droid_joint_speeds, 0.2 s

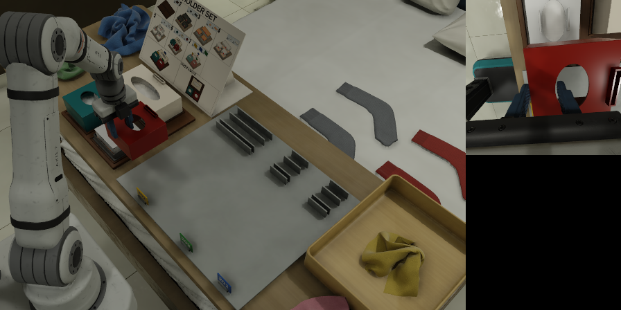R joints -43 26 115 -1 40 -48, 406 320 165, 0 -1 -100, 100 2 0, 42. Torso joints 537. Camera 32 -579 1145, 43 49 -76, 76 -66 0

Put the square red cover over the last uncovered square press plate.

[-0.37, 0.27, -0.46, 0.00, 0.19, 0.37, 0.74, 0.000]
